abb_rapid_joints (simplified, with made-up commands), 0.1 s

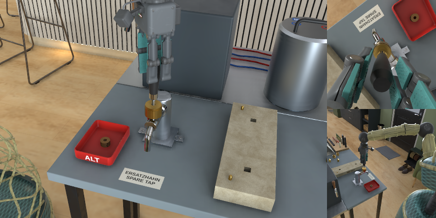R joints 141 23 48 97 -45 -73 14, 723 -60 246, 1 0 -100, -58 81 -1, 36. Torso joints 433. Camera 858 -672 595, -15 80 -59, 98 20 3
MoveAbsJ [141.2,22.8,48.1,97.1,-44.8,-73.5,14.2], v10, fine, tool0;
g_MoveTo 35.5;
Set_torso [432.7];

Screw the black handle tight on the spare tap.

MoveAbsJ [137.7,25.5,53.6,97.0,-49.1,-76.8,-10.2], v300, fine, tool0;
